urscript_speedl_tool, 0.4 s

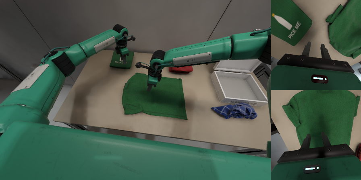R 86 533 398, -11 99 2, 13 -1 99, 39. L -89 526 633, 0 100 0, 43 0 -90, 36. Base. Head 8 55. Camera 1473, 0 82 57, 100 0 0

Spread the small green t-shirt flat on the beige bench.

speedl(in_tool([0.105, -0.081, 0.040, -0.01, 0.08, 0.00]), a=5) # right
rq_move(164) # right
speedl(in_tool([0.070, 0.033, 0.043, 0.00, 0.00, -0.70]), a=5) # left
rq_move(171) # left
set_base([0.000, 0.000, 0.000])
set_head([0.00, 0.00])
